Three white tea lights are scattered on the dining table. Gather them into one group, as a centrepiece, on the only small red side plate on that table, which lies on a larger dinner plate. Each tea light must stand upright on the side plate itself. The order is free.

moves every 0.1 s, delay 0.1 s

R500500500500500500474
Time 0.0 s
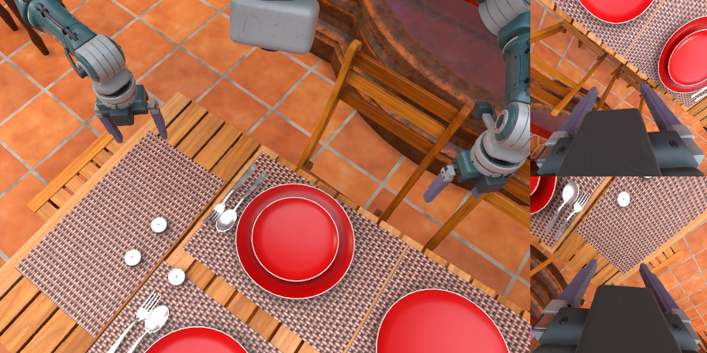C565 R436684358500600500400500491080e399621399 L586676321500600500400500491080e596616376

R501505493497501500500
R502512482493502500500
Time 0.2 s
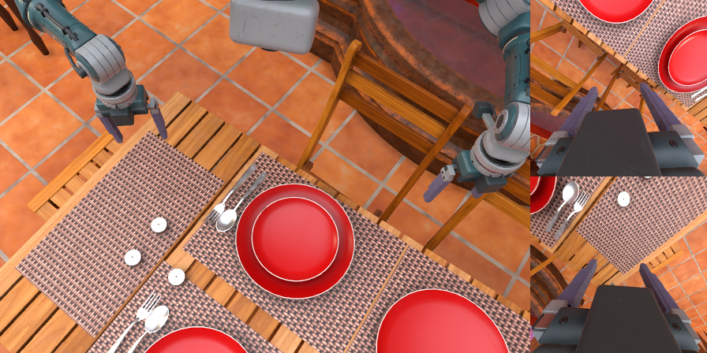C565 R436685357500600499400500491080e399621399 L586676321500600500400500491080e596616376

R503519471488503500500
R504523464484503499500
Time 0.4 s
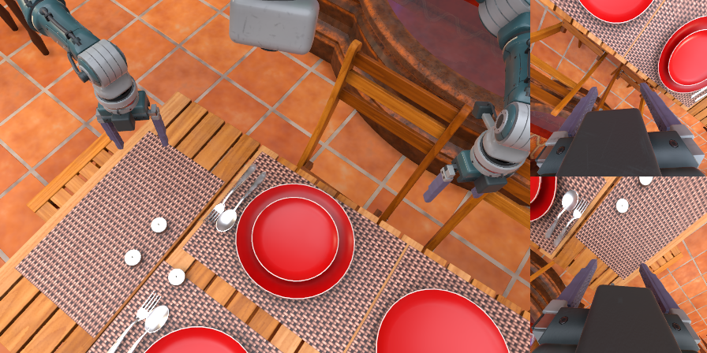C565 R436688352500600492400499493073e401625399 L586676321500600500400500491080e596616376

R504525463481504499500
R503525463479504500500
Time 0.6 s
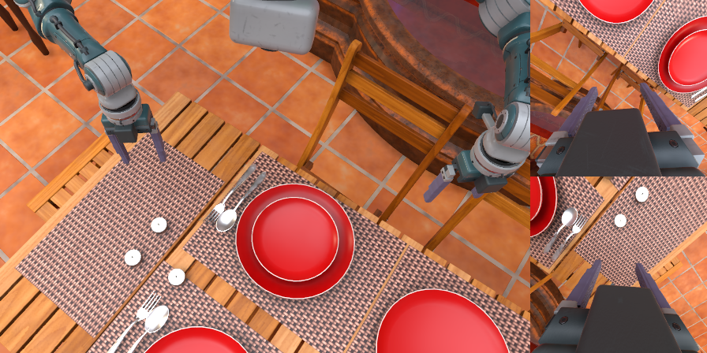C565 R437693344500598480400499496055e403629400 L586676321500600500400500491080e596616376

R503525465479505500500
R503526466479505499500
